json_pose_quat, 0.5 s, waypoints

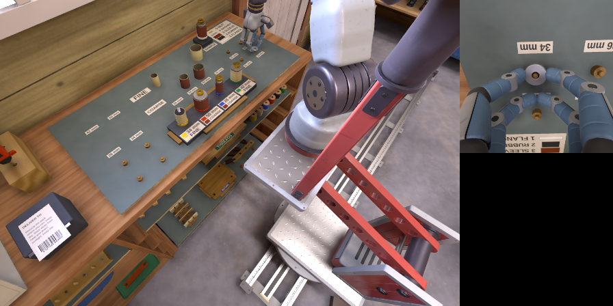R 730 -286 850, 0 0 -100, 3 100 0, 24, tips 18 -20 146, 18 19 146, -18 7 142, -18 -7 142. Base. Camera 237 460 1444, 31 -38 -87, -77 -64 1
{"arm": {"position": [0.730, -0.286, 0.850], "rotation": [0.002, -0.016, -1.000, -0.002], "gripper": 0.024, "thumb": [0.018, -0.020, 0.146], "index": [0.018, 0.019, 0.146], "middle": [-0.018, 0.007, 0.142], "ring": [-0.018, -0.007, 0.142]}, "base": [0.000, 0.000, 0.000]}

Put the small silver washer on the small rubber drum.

{"arm": {"position": [0.730, -0.283, 0.875], "gripper": 0.009, "thumb": [0.018, -0.005, 0.141], "index": [0.018, 0.000, 0.139], "middle": [-0.018, -0.001, 0.139], "ring": [-0.018, 0.001, 0.139]}}
